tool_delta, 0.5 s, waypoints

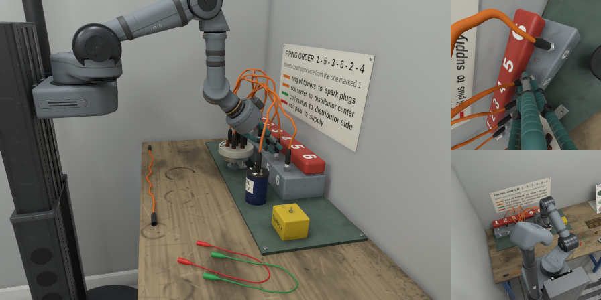R 179 374 985, 68 69 26, -2 37 -93, 20. Base. Camera 515, 1 37 93, 100 -3 0

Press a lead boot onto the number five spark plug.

R492505515499498500491 B500500500
